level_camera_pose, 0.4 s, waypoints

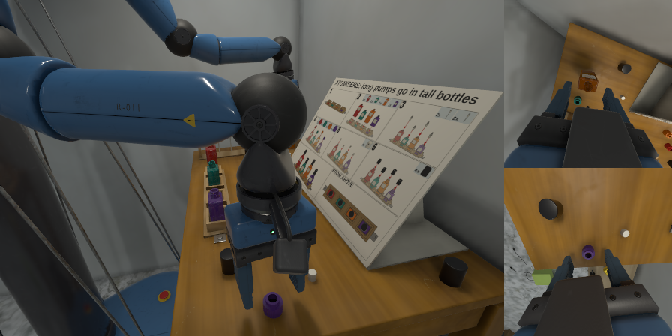R 12 269 228, 0 100 0, 95 0 30, 61. L 130 181 907, 15 99 5, 34 0 -94, 61. Base. Camera 315, -2 40 92, 100 5 0
R503567307500600500595500530061 L533545477515599505534500406061 B500500500

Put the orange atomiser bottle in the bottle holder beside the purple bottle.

L533557476515599505534500406061
